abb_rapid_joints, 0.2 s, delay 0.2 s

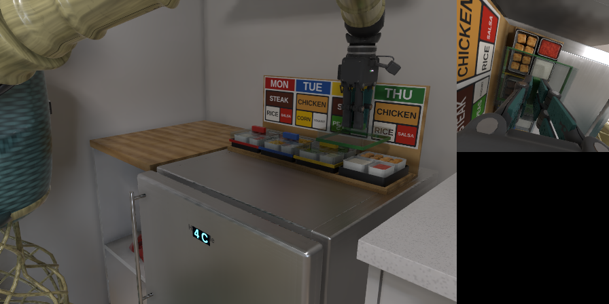R joints 121 48 52 89 -69 -77 -67, 817 -365 144, 0 0 -100, -99 -16 0, 13. Torso joints 605. Base. Camera 76 -925 315, 53 80 -27, 83 -56 -1
MoveAbsJ [120.5,47.8,52.1,89.2,-69.2,-76.6,-67.2], vmax, fine, tool0;
g_MoveTo 13.1;
Set_torso [605.2];
Set_base [0.0,0.0,0.0];

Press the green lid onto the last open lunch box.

MoveAbsJ [118.5,48.7,51.0,84.8,-69.8,-75.4,-71.7], vmax, fine, tool0;
g_MoveTo 0.3;
